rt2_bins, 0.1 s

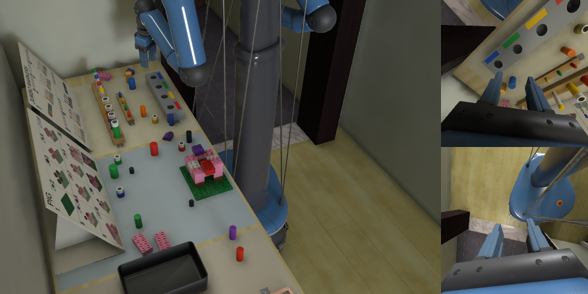R 73 -218 88, -19 -1 -98, -9 100 0, 46. L 273 205 156, 10 0 -100, -39 92 -4, 45. Base. Camera -1054 985 1056, 56 -49 -67, -65 -76 0

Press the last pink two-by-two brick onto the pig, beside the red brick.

0 128 128 128 128 128 128 130 128 128 128 128 128 128 133 132 127 126
